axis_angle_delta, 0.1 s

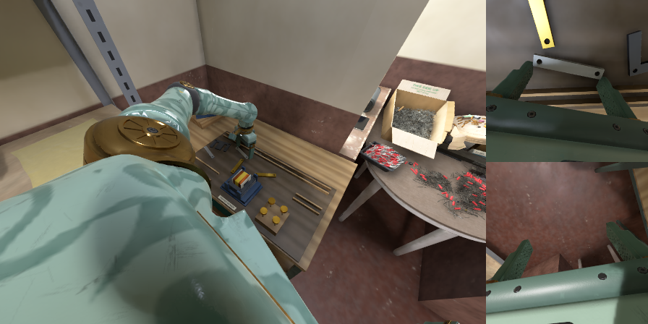R 371 -187 976, 0 -1 -100, 0 100 -1, 110. L 397 587 856, -4 1 -100, -9 100 1, 95. Base. Head 60 48. Camera 86 69 1438, 34 58 -74, 86 -51 0

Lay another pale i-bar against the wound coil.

right position: 0.0 0.0 0.0
left position: -1.3 -3.3 4.1; rotation: -0.04 0.03 -1.00 11.0; gripper: 8.5
base: 0.0 0.0 0.0
head: -0.1 0.0
